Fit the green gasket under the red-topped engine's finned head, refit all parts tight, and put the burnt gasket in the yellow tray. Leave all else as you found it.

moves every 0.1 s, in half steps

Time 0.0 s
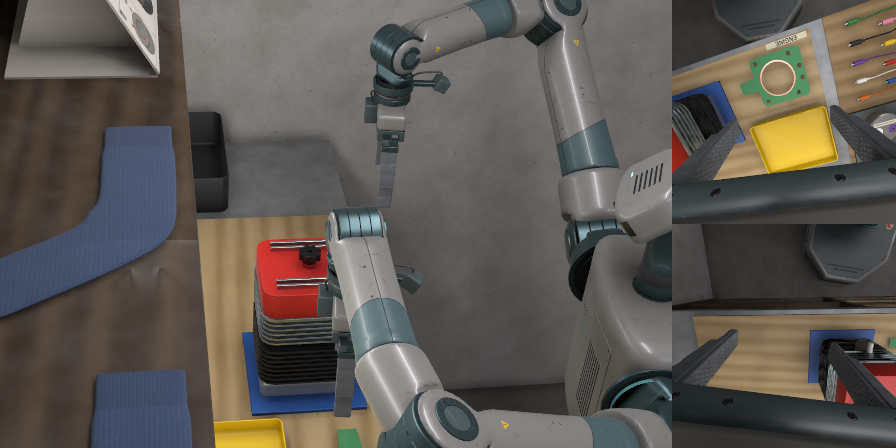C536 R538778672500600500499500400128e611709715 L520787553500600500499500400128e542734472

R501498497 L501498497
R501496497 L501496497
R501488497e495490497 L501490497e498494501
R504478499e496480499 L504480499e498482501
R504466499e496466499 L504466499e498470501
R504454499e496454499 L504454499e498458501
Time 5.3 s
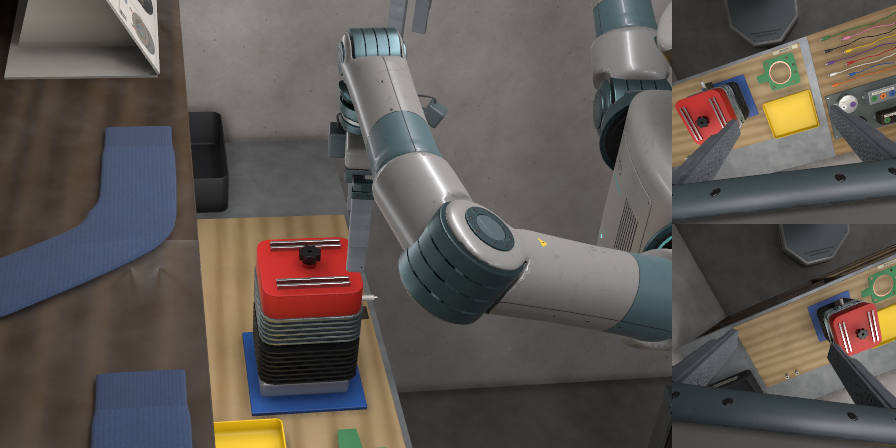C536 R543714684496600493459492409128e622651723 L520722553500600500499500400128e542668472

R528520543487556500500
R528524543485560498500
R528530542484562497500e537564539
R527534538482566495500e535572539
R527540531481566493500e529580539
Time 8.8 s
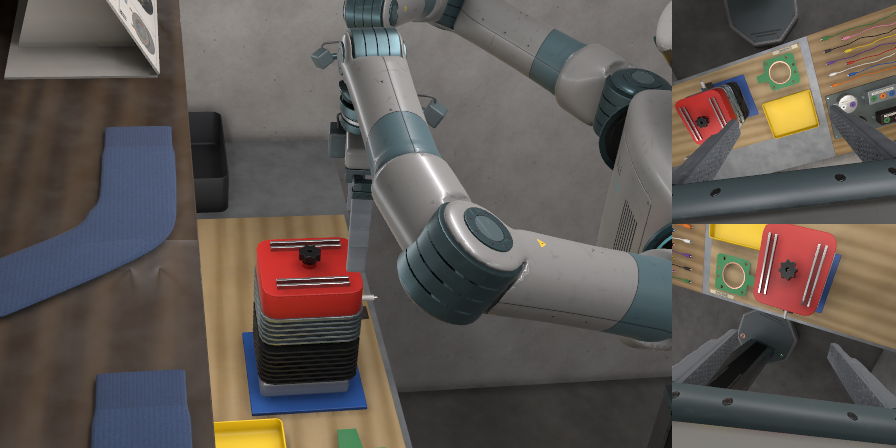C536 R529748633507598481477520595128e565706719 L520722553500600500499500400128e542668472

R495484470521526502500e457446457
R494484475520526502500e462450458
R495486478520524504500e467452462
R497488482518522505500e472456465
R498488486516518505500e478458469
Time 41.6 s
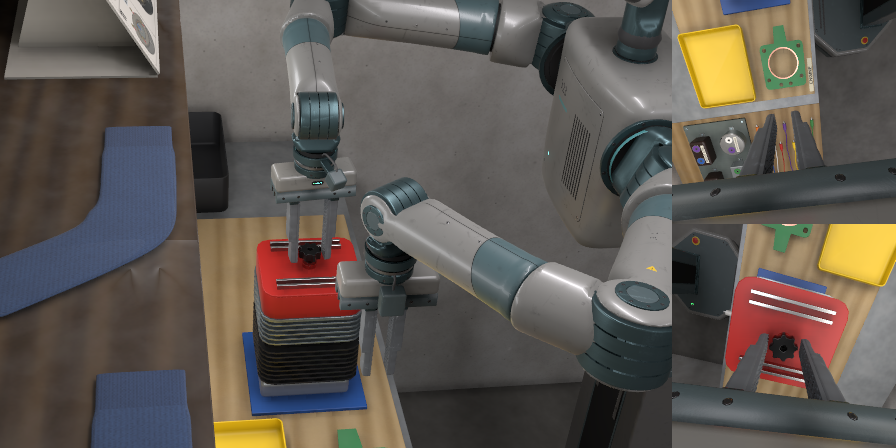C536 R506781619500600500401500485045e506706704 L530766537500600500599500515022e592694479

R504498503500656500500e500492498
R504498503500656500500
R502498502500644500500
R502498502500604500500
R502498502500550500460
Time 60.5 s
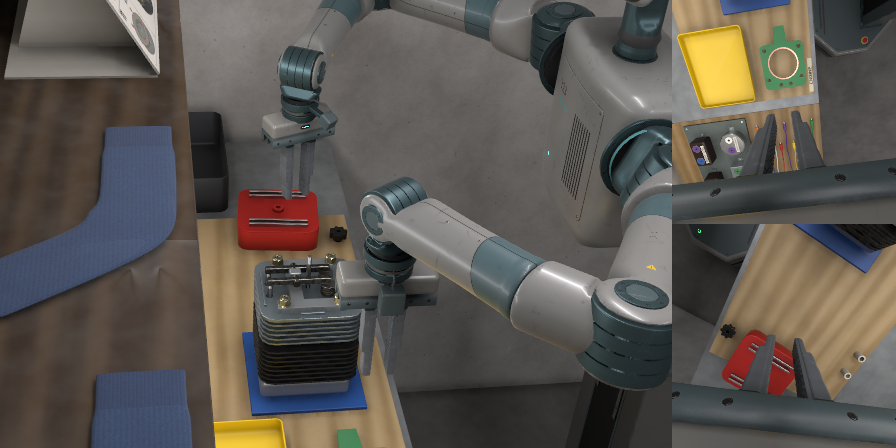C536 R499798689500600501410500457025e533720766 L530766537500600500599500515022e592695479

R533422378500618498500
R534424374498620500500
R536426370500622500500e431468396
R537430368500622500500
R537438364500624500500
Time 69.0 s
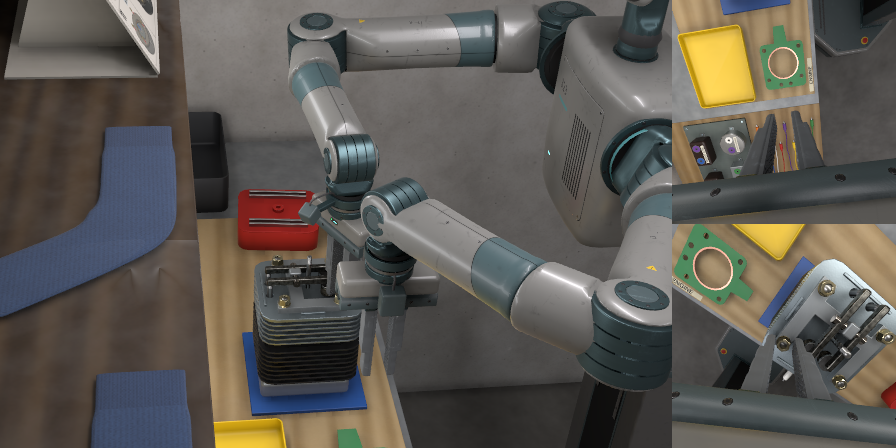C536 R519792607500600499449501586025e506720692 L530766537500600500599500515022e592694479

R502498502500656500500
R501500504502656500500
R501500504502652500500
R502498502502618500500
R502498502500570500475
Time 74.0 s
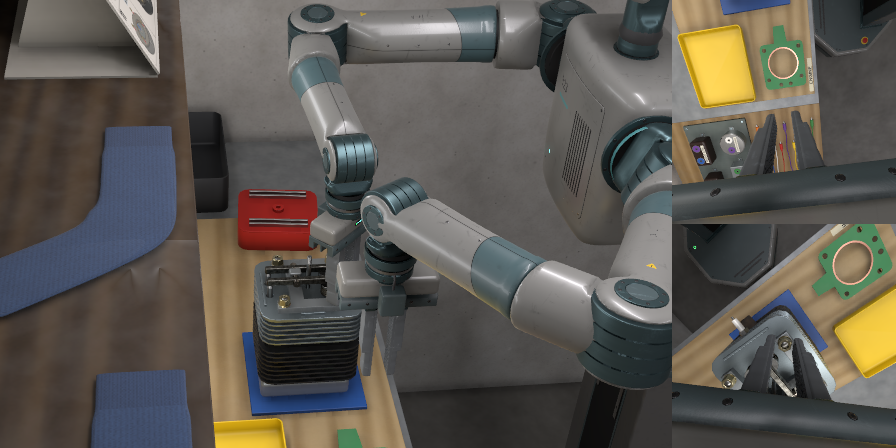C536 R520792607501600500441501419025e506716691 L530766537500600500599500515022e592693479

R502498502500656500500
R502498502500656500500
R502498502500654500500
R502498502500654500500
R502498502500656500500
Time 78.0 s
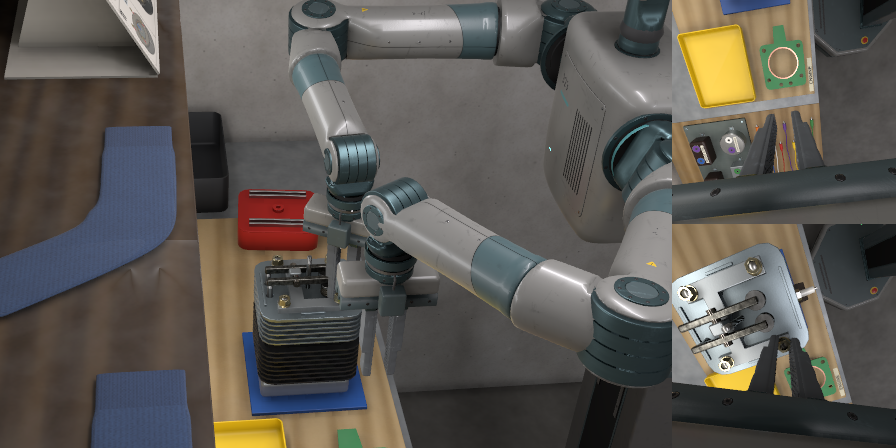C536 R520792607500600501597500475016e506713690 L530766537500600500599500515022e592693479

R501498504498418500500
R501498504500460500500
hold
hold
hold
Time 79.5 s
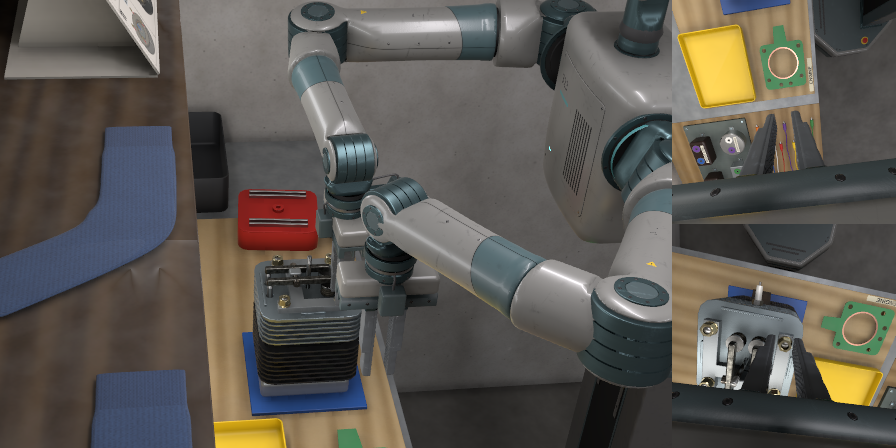C536 R519792607501600501510501400025e506715691 L530766537500600500599500515022e592693479

R504498503500656500500e500504500
R502498502500656500500
R502498502500656500500
R502498502500656500500
R502498502500656500500
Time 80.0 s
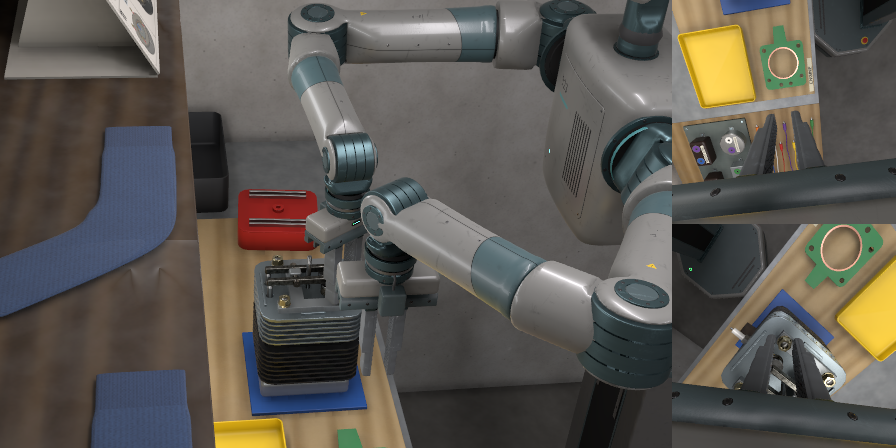C536 R519792607501600500426501433025e506716691 L530766537500600500599500515022e592693479

R502498502500656500500
R502498502500656500500
R502498502500656500500
R502498502500656500500
R502500502502656500500
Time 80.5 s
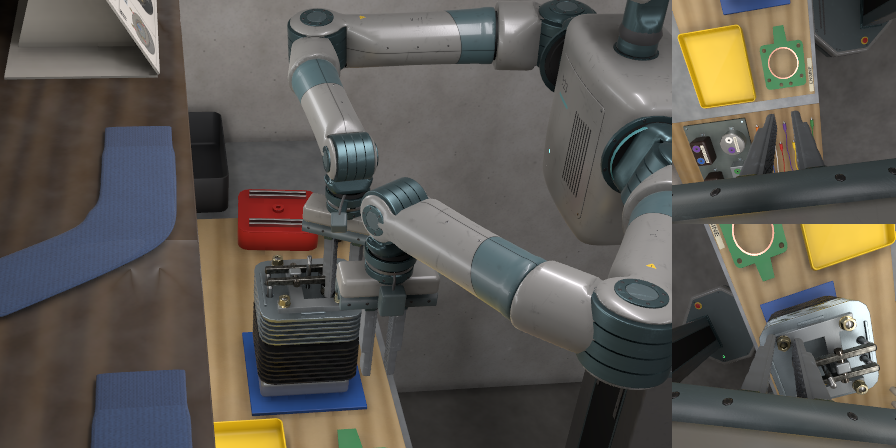C536 R519792607501600499408501540025e506719692 L530766537500600500599500515022e592693479

R502498502502656500500
R502498502502656500500
R502498502500654502500
R502498502500654502500
R503500505500656500500e502514498
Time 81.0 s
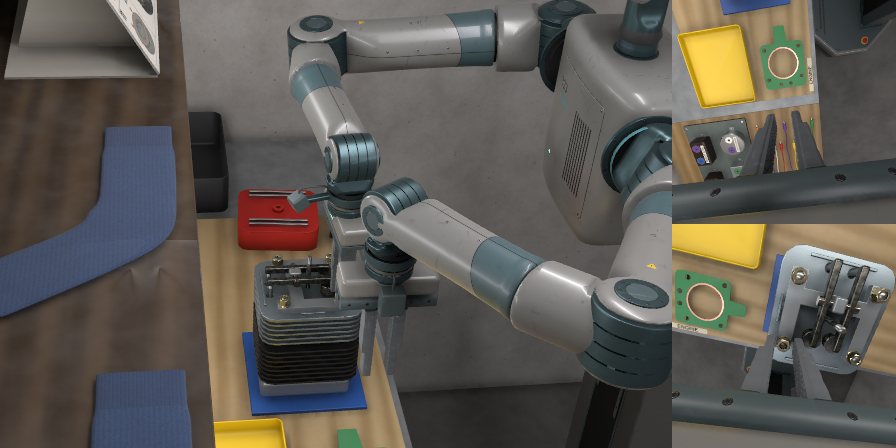C536 R519792607499600500488500599025e507722692 L530766537500600500599500515022e592693479

R502498502500654500500
R502498502500620500500
R502498502500570500475
R502498502500496500500
R503498505500428500500
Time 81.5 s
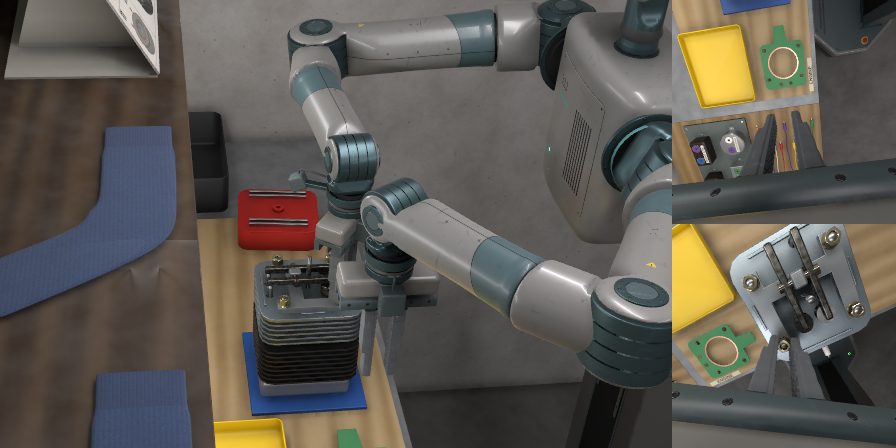C536 R519792607499600500541501591016e507723692 L530767537500600500599500515022e592693479

R503498505500380500500
R503498505500356500500
R503498505500348500500
R503498505500344500500
R503498505500344500500
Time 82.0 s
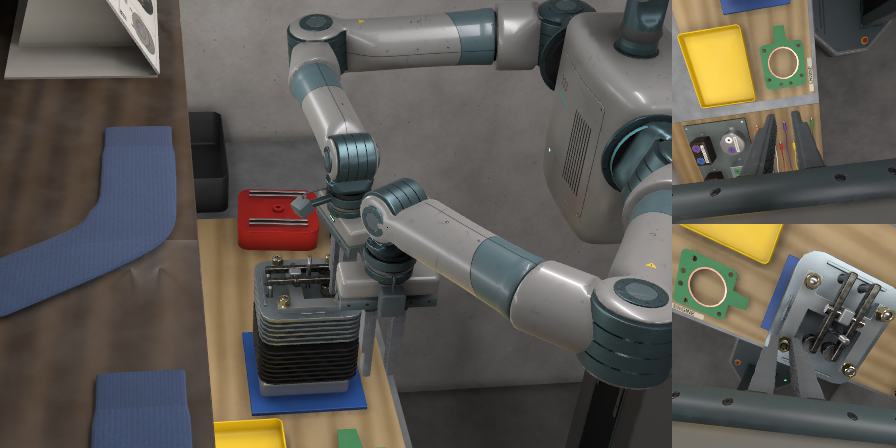C536 R519792607500600499451500587016e507721692 L530767537500600500599500515022e592693479

R503498505500344500500
R503498505500344500500
R503498505500344500500e498484498
R503498505500342500500
R503498507500342500500
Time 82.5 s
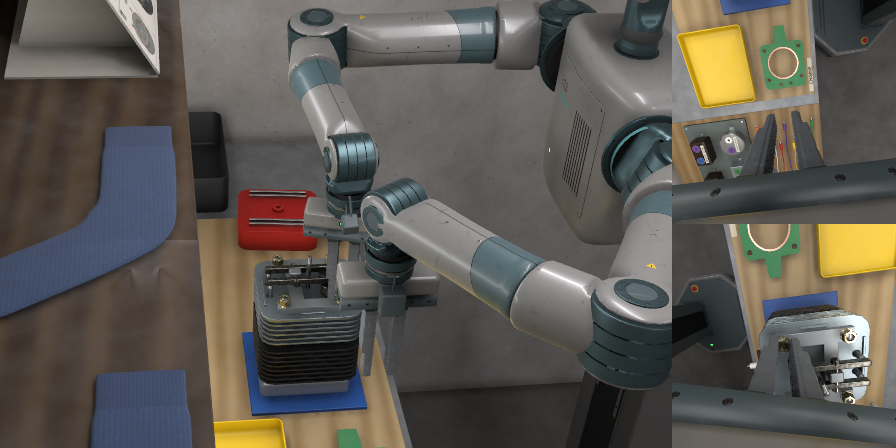C536 R519792607500600499401500512016e506718692 L530767537500600500599500515022e592693479

R503498507500342500500
R503498507500344500500
R501498506500344500500
R501498506500344500500
R501498506500342500500
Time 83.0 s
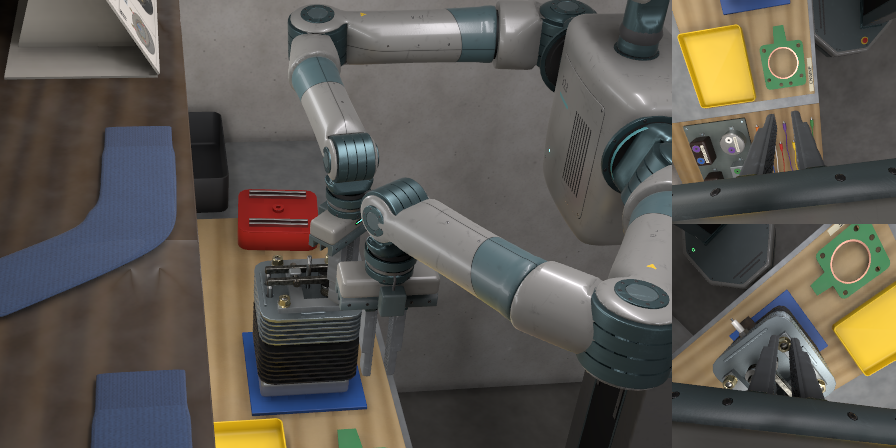C536 R520792607501600500448500415016e506716691 L530766537500600500599500515022e592693479

R501498506500342500500
R501498506500342500500e499486494
R501498506500344500500 Le496502501
R501498504500344500500
R501498504500344500500
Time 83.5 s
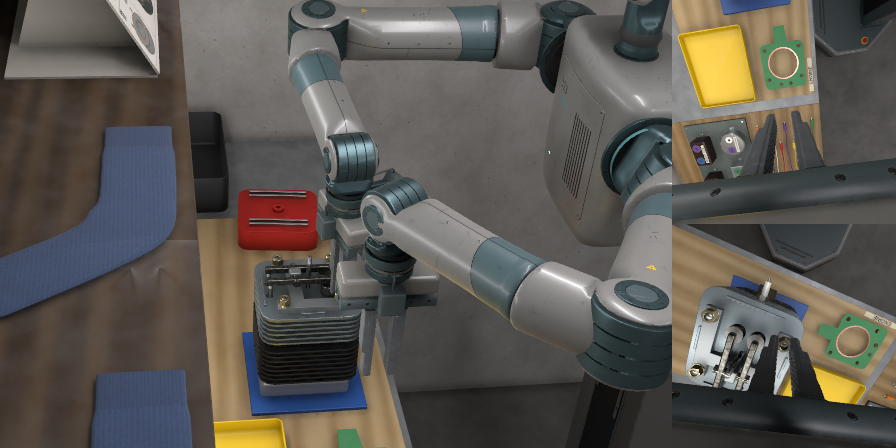C536 R520792607501600501547500412016e506714691 L530766537500600500599500515022e592694479

R501498504500344500500
R501498504500344502500
R501498504500344500500
R501498504500372500500
R501498504500418500500
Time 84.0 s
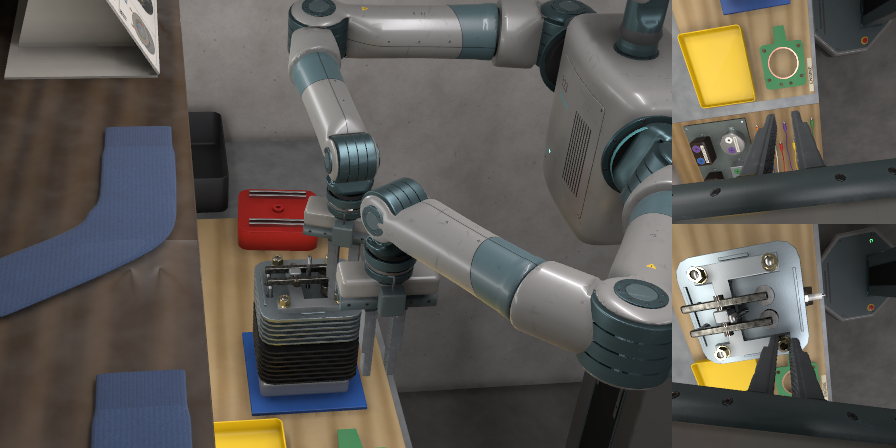C536 R520792607500600501600500490016e506712690 L530766537500600500599500515022e592693479

hold
hold
hold
hold
R501498504500506500510
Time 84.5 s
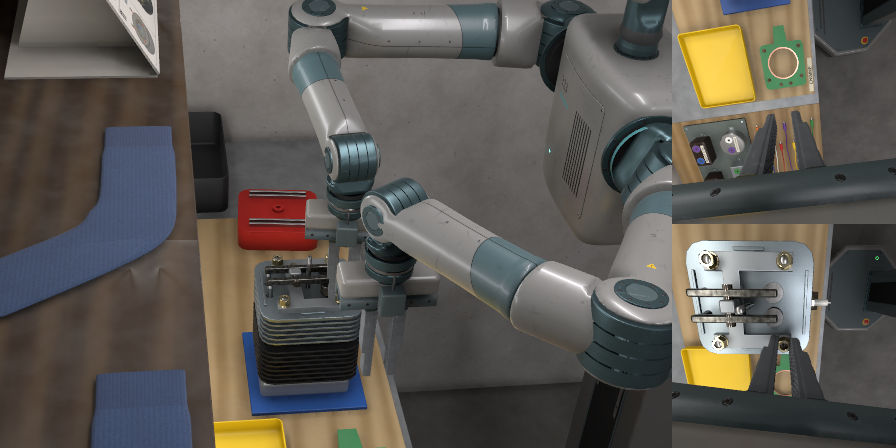C536 R519792607500600501600500501019e506712690 L530766537500600500599500515022e592693479

R501498504500546500509
R502498502500590500500
R502498500500628500500
R502498500500646500500
R504498501500652500500
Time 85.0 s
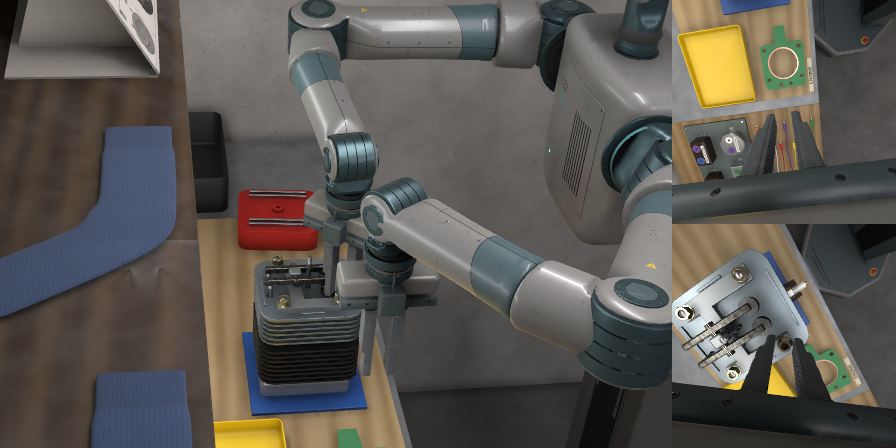C536 R519792607500600501580500440025e506713690 L530766537500600500599500515022e592693479

R504498503500654500500
R504498503500656500500
R501498504500656500500e500504498
R502500502500656500500
R502500502502656500500
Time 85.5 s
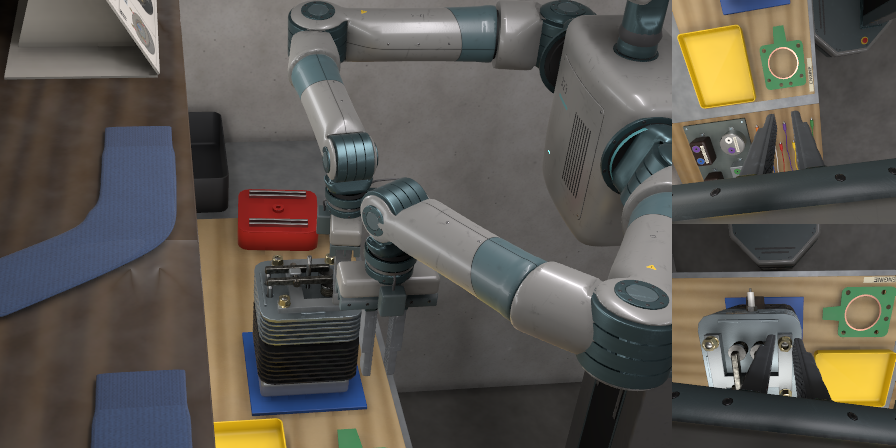C536 R519792607501600500489500401025e506715691 L530767537500600500599500515022e592694479

R502498502500656500500
R502498502500656500500
R504498503500656500500
R504498503500656500500
R502498502500656500500
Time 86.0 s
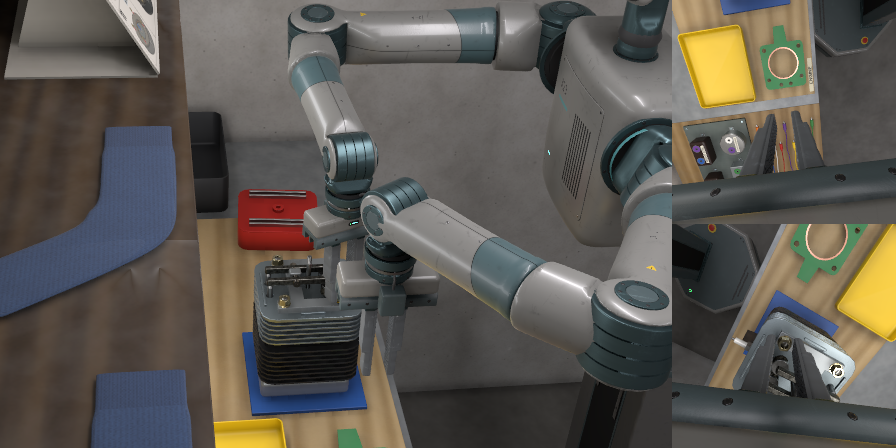C536 R520792607501600500409501459025e506716692 L530766537500600500599500515022e592694479

R502498502500656500500
R502498502500656500500
R502498502500656500500
R502498502500654500500
R502498502502654500500
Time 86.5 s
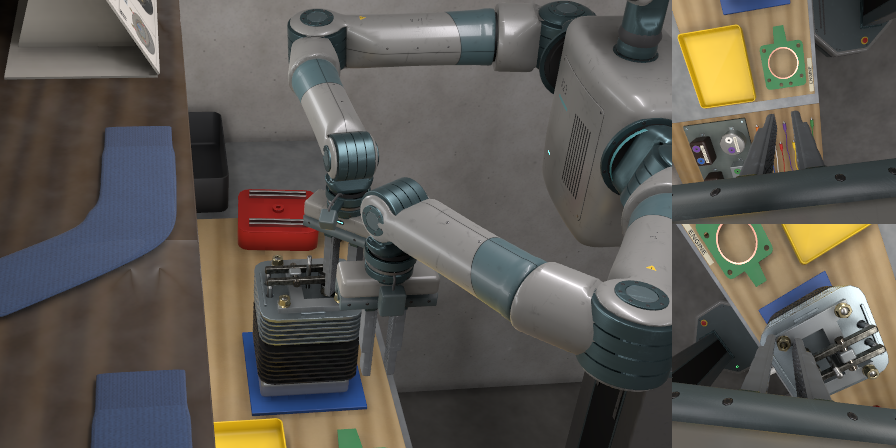C536 R519792607500600499419501558025e506719692 L530766537500600500599500515022e592694479

R502498502502656500500
R502498502500656500500
R502498502500656500500
R501500504500656500500
R501500504500652500500
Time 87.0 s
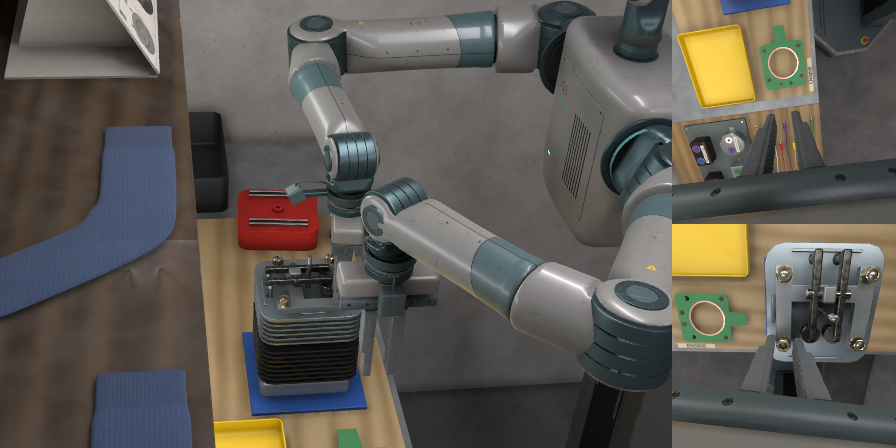C536 R519792607500600499509501600025e506722692 L530766537500600500599500515022e592694479

R502500502500618500500
R502498502502570500475
R502498502502496500500e500494498
R503498505500430500500e500488498
R504496503500380502500
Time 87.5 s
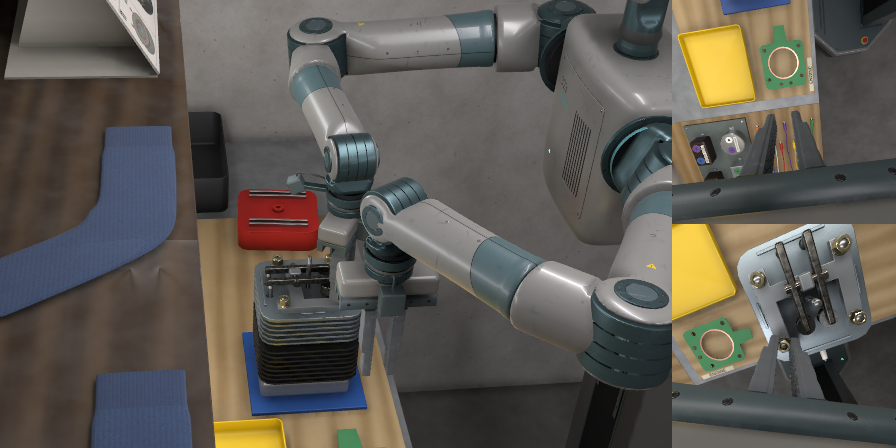C536 R519792607500600500528500596016e507722692 L530766537500600500599500515022e592693479

R503496505500356502500
R503496505500348500500
R503496505500346500500
R503496505500344500500
R503496505500344500500
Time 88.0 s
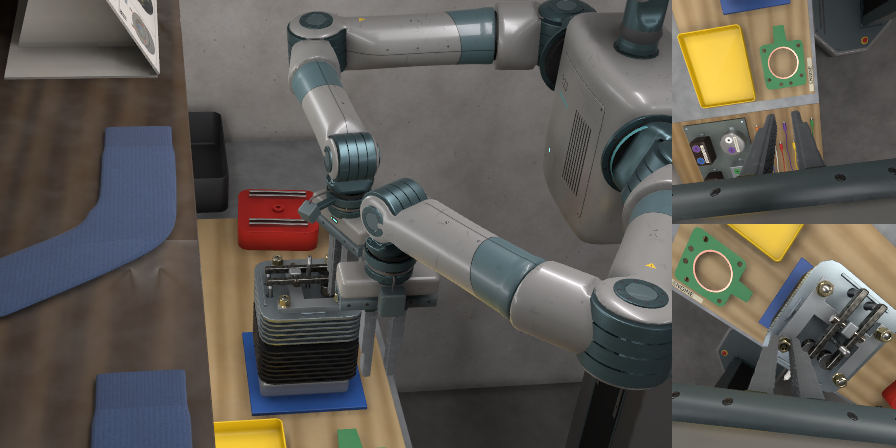C536 R519792607500600499434500575016e506720692 L530767537500600500599500515022e592693479

R503496505500342500500
R503496505500344500500
R503496507500344500500
R503494507500344500500
R503494507500342500500
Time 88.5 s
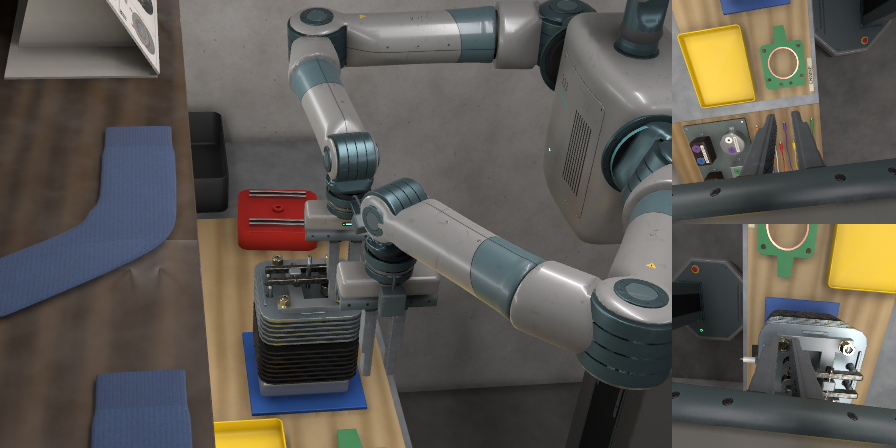C536 R520792607500600499402500481016e506718692 L530766537500600500599500515022e592693479

R503494507500342500500
R501494506500344500500e499480492
R501494506500344500500
R501494506500344500500
R501494506500344500500
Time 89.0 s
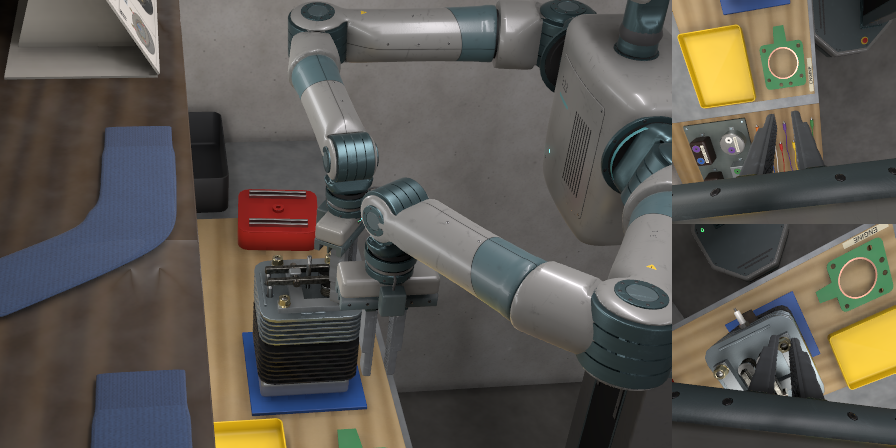C536 R520791607501600500466500406016e506715691 L530766537500600500599500515022e592693479

R501494506500344500500
R501494506500344502500
R499494506500342502500
R499494504500342502500
R499492504500344502500
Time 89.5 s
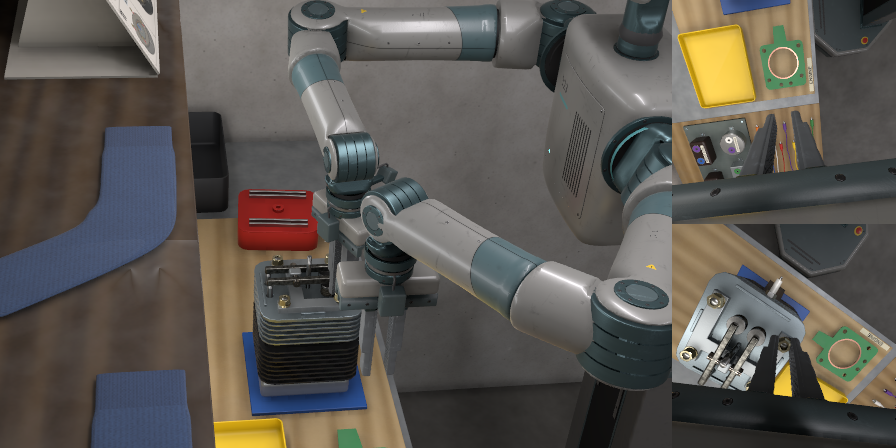C536 R520791607501600501564500423016e506714691 L530766537500600500599500515022e592693479

R499490504500376502500
R501490504500422500500
R502492502
hold
hold
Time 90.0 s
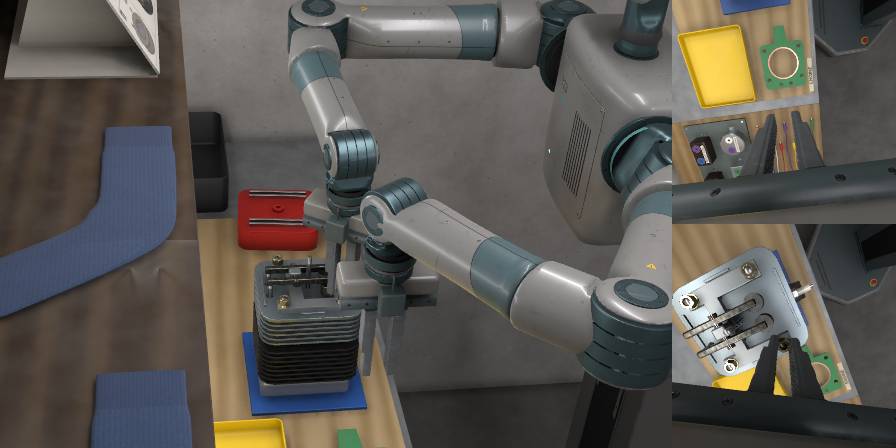C536 R519790607500600501591500458016e506713691 L530766537500600500599500515022e592694479

hold
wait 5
R504478503
R505460509
R509446536500502502500
R513446571500506500500
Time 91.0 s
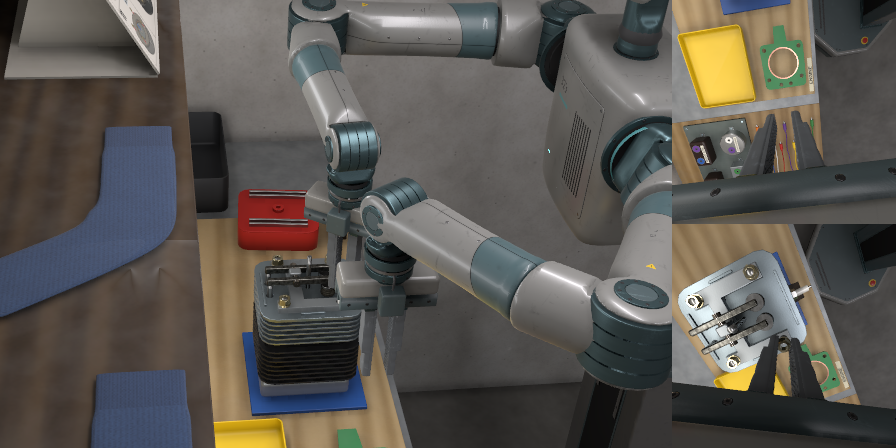C536 R520786608500600501591500458016e506710692 L530766537500600500599500515022e592694479

R519458610500510500500e503470602
R523472641500514500500e510476631 Le496500501
R526486660500518498500e518488646
R529496664502524498500e527496654 Le498506502
R527498654502526498500e534498649
